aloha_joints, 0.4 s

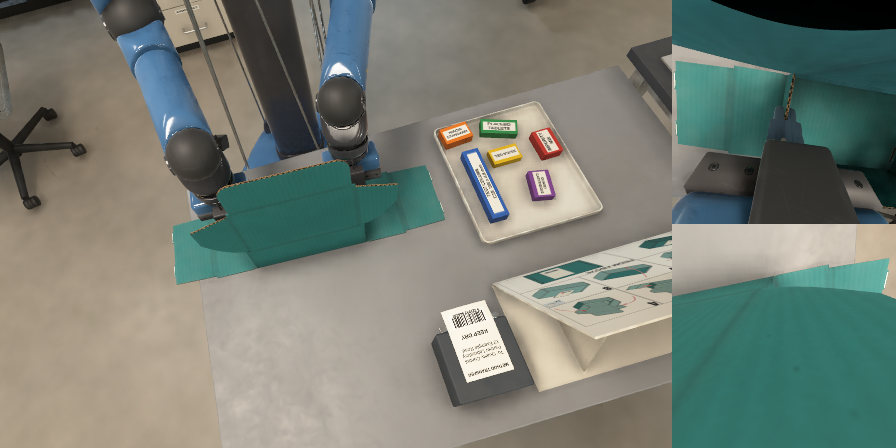R joints -16 7 88 0 -96 14, 464 -107 78, 0 0 -100, 3 -100 0, 0. L joints -17 -3 94 -6 -73 18, 471 119 56, 32 0 -95, 0 -100 0, 2. Torso joints 799. Base. Camera 862 73 805, -43 0 -90, 19 98 -10
[-0.293, -0.053, 1.639, -0.097, -1.278, 0.307, 0.02, -0.273, 0.126, 1.540, 0.001, -1.671, 0.245, 0.00, 0.799, 0.000, 0.000, 0.000]

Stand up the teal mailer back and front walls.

[-0.293, -0.050, 1.636, -0.098, -1.278, 0.310, 0.35, -0.271, 0.127, 1.522, 0.001, -1.654, 0.244, 0.00, 0.798, 0.000, 0.000, 0.000]
